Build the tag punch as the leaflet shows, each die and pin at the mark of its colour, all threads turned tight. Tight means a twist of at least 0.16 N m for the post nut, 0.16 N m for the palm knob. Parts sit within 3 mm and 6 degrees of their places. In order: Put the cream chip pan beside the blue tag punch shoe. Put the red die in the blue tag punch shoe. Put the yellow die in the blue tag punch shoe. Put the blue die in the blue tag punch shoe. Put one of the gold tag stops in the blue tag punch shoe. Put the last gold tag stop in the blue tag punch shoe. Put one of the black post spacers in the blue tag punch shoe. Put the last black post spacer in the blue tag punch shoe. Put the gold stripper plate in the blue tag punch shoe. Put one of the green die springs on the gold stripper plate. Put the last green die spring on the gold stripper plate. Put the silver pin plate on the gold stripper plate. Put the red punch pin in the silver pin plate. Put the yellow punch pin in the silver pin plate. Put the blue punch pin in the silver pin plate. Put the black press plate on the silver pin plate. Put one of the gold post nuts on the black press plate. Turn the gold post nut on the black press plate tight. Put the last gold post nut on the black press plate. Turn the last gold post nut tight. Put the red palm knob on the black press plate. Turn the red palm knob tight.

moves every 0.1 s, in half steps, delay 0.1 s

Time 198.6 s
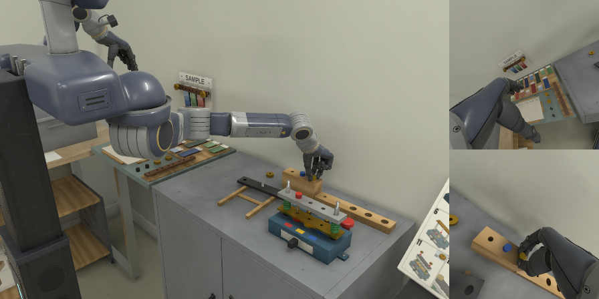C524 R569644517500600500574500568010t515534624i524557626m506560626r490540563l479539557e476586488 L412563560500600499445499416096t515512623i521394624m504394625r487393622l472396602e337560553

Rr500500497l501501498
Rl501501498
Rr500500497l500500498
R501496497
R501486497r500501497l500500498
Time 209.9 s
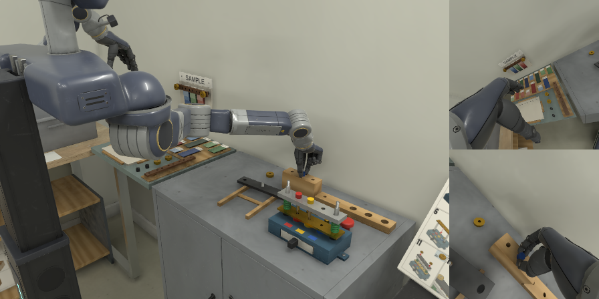C524 R562644525500600500553501585010t515533624i524559625m506558625r490540564l479540558e476584489 L412563560500600499445500416096t515512623i521394624m504394625r487393622l472396602e337560553

Rt501515495i498490497m500492497r500500497l501500498
Rl501501498
Rr500500497l501501498
Rr500500497l500500498
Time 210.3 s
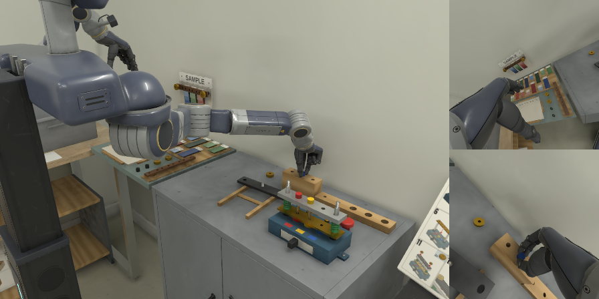C524 R562644525500600500553501585010t515534624i524559625m506558625r490540561l479540555e476584489 L412563560500600499445500416096t515512623i521394624m504394625r487393622l472396602e337560553

R500496496
R500486496t501516495r500501497l500500498
R499470498
R499450498
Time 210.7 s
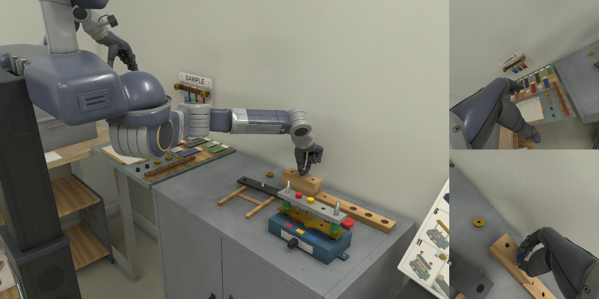C524 R562642524500600500553501585010t515534624i524558625m506558625r491540558l479540553e476584489 L412563560500600499445499416096t515512623i521394624m504394625r487393622l472396602e337560553

R499434494r499501499l500501499e499466507
R499424476500498500500e497456508
R498426454500494500500
R498444428500492500500r500502499l500501499
